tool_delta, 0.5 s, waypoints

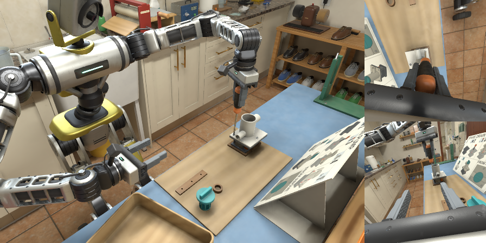R -86 506 549, 73 6 68, 69 -1 -73, 65. L 189 468 751, 0 100 0, -33 0 94, 29. Base. Camera 1494, -1 60 80, 100 1 0

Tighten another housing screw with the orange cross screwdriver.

R500500500 L499500503500500633490 B500500500
